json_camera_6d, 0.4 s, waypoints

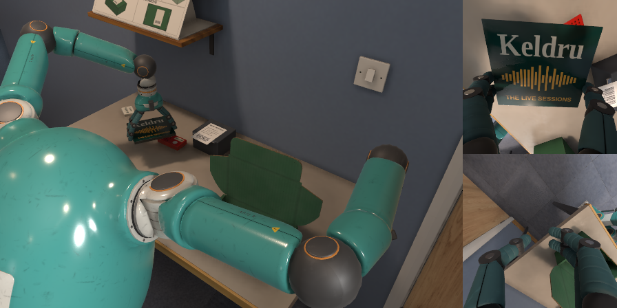R 282 204 861, -1 79 61, -97 13 -19, 28, tips 0 -23 146, 12 22 147, -12 22 146. L -269 -80 1334, -2 80 61, 91 -23 34, 126, tips 0 77 144, 12 -77 145, -12 -77 145. Base. Camera 871, 2 -79 -61
{"right": {"position": [0.282, 0.204, 0.861], "rotation": [0.234, 0.594, -0.769, -0.972, 0.132, -0.194], "gripper": 0.028, "thumb": [0.000, -0.023, 0.146], "index": [0.012, 0.022, 0.147], "middle": [-0.012, 0.022, 0.146]}, "left": {"position": [-0.269, -0.080, 1.334], "rotation": [-0.411, -0.559, 0.720, 0.912, -0.232, 0.339], "gripper": 0.126, "thumb": [0.000, 0.077, 0.144], "index": [0.012, -0.077, 0.145], "middle": [-0.012, -0.077, 0.145]}, "base": [0.000, 0.000, 0.000]}

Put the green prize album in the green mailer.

{"right": {"position": [0.282, 0.204, 0.862], "rotation": [0.234, 0.595, -0.769, -0.972, 0.131, -0.194], "gripper": 0.028, "thumb": [0.000, -0.023, 0.146], "index": [0.012, 0.022, 0.147], "middle": [-0.012, 0.022, 0.147]}, "left": {"position": [-0.195, -0.049, 1.301], "rotation": [-0.256, -0.586, 0.769, 0.967, -0.140, 0.214], "gripper": 0.123, "thumb": [0.000, 0.048, 0.152], "index": [0.012, -0.052, 0.151], "middle": [-0.012, -0.054, 0.151]}, "base": [0.000, 0.000, 0.000]}
